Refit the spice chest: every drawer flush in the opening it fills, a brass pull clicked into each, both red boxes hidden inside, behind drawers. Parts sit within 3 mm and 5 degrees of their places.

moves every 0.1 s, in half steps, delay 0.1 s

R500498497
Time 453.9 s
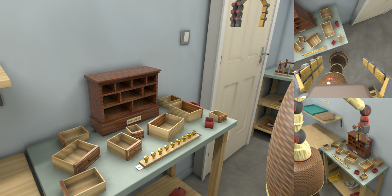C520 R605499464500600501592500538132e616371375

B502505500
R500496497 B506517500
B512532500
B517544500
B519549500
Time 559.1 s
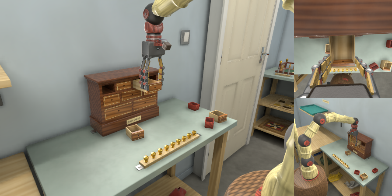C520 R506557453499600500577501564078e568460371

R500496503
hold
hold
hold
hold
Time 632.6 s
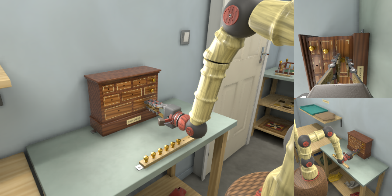C520 R504588469436497577497600502015e565491386

R496496508
R496496508
R495496506
hold
R498496504
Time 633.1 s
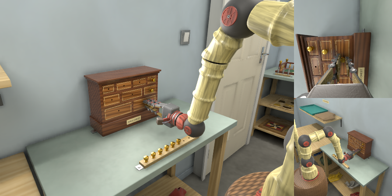C520 R502588470436497577497600502015e565491387

R498496504501500502500
hold
hold
R500496503500500500514
hold
hold
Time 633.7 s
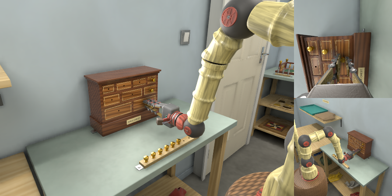C520 R502588470436496577497600502015e564491387

hold
R502496499
hold
hold
hold
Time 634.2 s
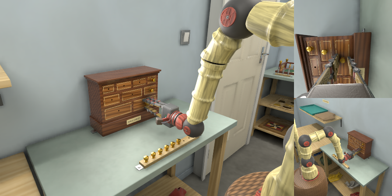C520 R502588471436497577497600502030e564491387

R503496498
R507496492
R517496482
R526498471497502500500
R533500460482506486500
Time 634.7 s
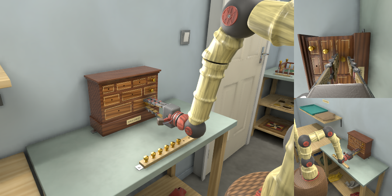C520 R504588468436497577497600502030e565491386

R535498454467510472500
R538492444459510466500
R541496434455510464500
R545496429454508465500
R544494425451504464500
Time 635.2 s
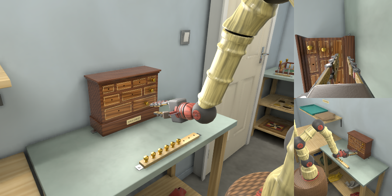C520 R513588455446534577520594473030e573472367

R546494421451500464500
R545492419452498466500
R543496418452496466500
R541496422452496466500
R539502428451496464500
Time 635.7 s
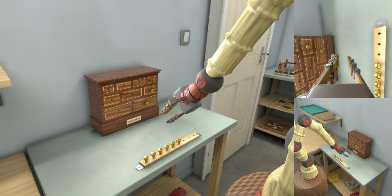C520 R524587436462575554545566440030e587456344

R535504434451494464500
R528510441451494464500
R524516449452496466500e464492552
R520524463452496466500
R515528476456496468500
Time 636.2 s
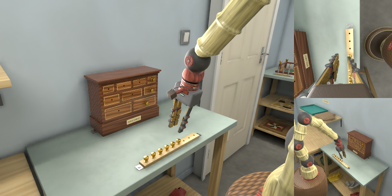C520 R531590421488598517561521424030e587451345

R509528488469498478500
R504520495
hold
R505500496
hold
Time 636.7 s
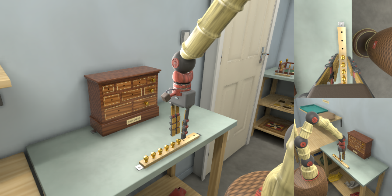C520 R532596418500600500563500423030e577453357

hold
hold
hold
R502510499
R499524498
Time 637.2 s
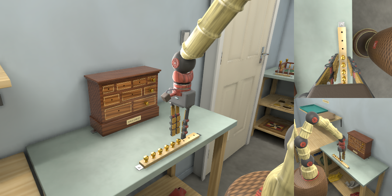C520 R532596419500600500563500423030e577454358

R500530497500498500500
R502522499500498500478
R503514498
R503506498
R502502499
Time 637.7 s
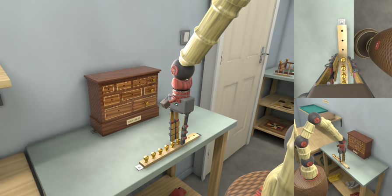C520 R532602418500600500564500423029e575455361

hold
hold
R503496500
hold
hold
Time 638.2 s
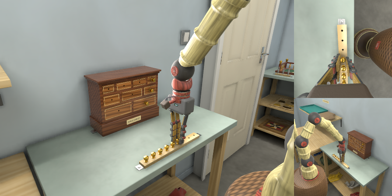C520 R532603418500600500564500423016e574456361

hold
R502484499
R500470500504500502500
R496450505518502514500
R494440512534502525500
R487430522544502532500
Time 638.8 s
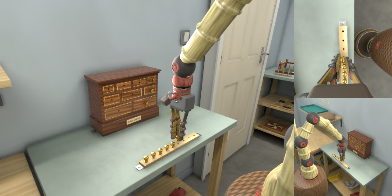C520 R531598419497600504564505423015e578454356

R478430531545502534500
R468432544545502534500
R462436553545502534500
R457436560545502534500
R456436561545500534500
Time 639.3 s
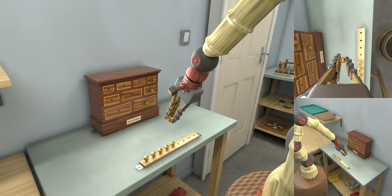C520 R526583427472588538556547431015e592451337

R452438563545500534500
R452444566544502535500e480512527
R451448569545500536500e466516548
R450454567545498536500e452520566
R452462563545496536500
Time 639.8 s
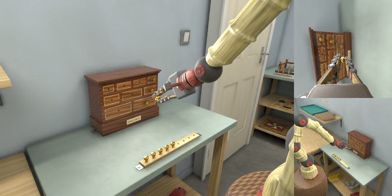C520 R512567444449552568533585459015e590454339

R454464559545494536500
R460474553545494536500
R464482545542494536500
R476492531528496524500
R486496518
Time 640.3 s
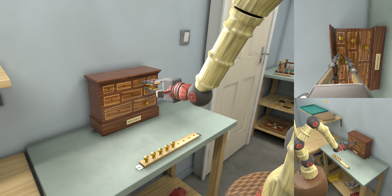C520 R501559458437507577505600495015e576464361

R496496508
R498498504
hold
hold
hold
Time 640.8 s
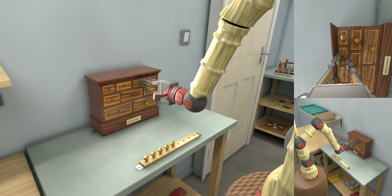C520 R498559461436500577500600500015e573468366

hold
R503496500
R501498504501500504500
R499500508502500506500
R497502510
R496498508
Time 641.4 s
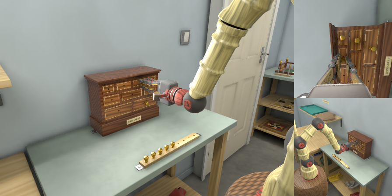C520 R498559462436498577498600500015e572469367

R495496506
R495496506
R496496508
R496496508
R499496506
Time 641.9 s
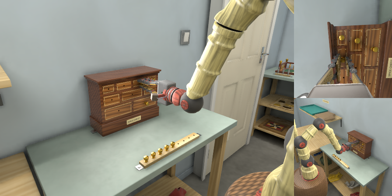C520 R496560465436498577498600501015e570470369

R500496503
R500496503
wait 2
R500496503501500502514
R501496502
hold
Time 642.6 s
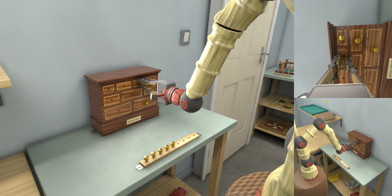C520 R496560465436498577498600501015e570470370

hold
hold
hold
hold
R505496496
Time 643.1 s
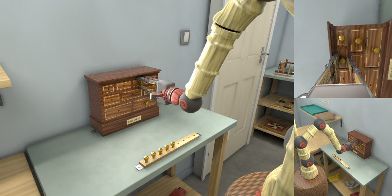C520 R496560466436497577497600501028e570470370

R506498495
R507498492
R517498482
R526498471496500498500
R533502460482502486500
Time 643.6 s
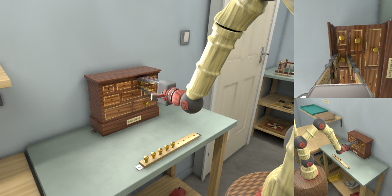C520 R497560464436497577497600501030e571470369

R535506454468504474500
R538512444458506467500
R541522434454506465500
R542530429454504465500
R543536423454500465500
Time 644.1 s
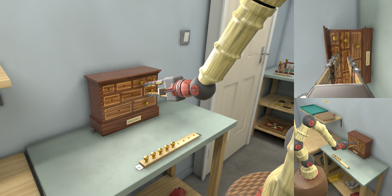C520 R506563452442531575517595475030e583458349

R543540420454498465500
R545542419454498465500
R543546420454496465500
R540548423454496465500
R536550428452496463500
